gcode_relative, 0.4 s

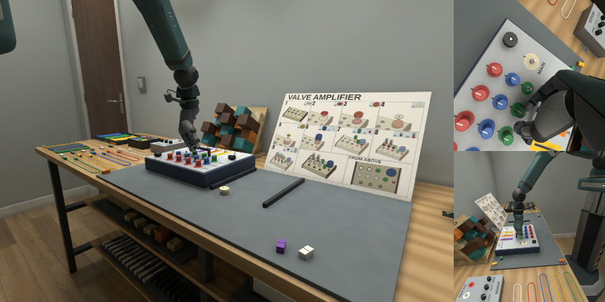R 635 -115 90, -27 -48 -83, 58 60 -54, 11, tips 15 28 124, 15 65 125, 6 44 74. Base. Camera -104 -406 266, 94 23 -23, 24 -97 -1

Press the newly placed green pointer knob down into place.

G91 G1 X-1.0 Y1.2 Z-0.2 A0.0 B0.0 C0.0 S11.2
